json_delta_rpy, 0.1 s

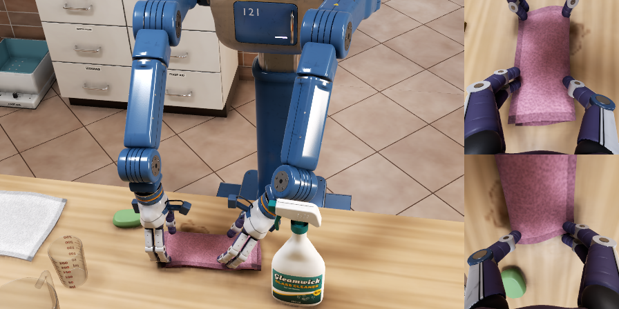R 678 -150 20, -1 13 -99, 100 1 -1, 66, tips 0 -42 145, 12 41 146, -12 41 146. L 670 -8 25, 9 -59 -80, -100 -5 -7, 68, tips 0 43 145, 12 -42 147, -12 -42 146. Camera 1586 227 1113, -73 -17 -66, -19 98 -5

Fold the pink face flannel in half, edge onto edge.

{"right": {"grip": 0.54}, "left": {"position": {"x": -0.1, "y": 4.7, "z": 0.4}, "rotation": {"roll": 0.6, "pitch": 0.2, "yaw": 0.0}, "grip": 0.53}}
